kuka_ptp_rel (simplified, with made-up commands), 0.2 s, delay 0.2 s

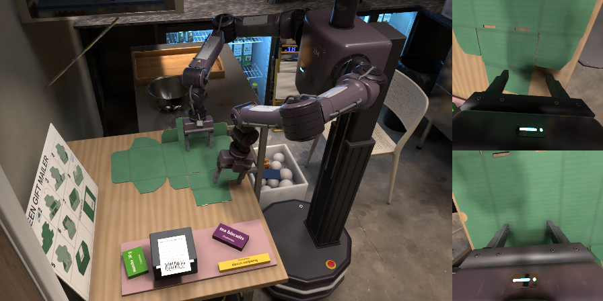R joints 81 28 -101 86 -68 -2 56, 497 -82 16, 0 15 -99, 100 1 0, 80. L joints 100 33 -125 115 -56 -20 78, 436 133 28, 26 0 -96, -96 -1 -26, 80. Torso joints 777. Base. Camera 679 1021 955, -19 -73 -65, -97 23 3

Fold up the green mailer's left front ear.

R: PTP_REL {A1 -0.01, A2 -0.13, A3 0.00, A4 -0.28, A5 0.01, A6 0.10, A7 -0.12}
R: GRIP(80.0)
L: PTP_REL {A1 -0.48, A2 -1.60, A3 0.80, A4 -0.68, A5 -0.70, A6 0.16, A7 1.20}
SET_base({forward 0.0, left 0.1, turn_left 0.05})
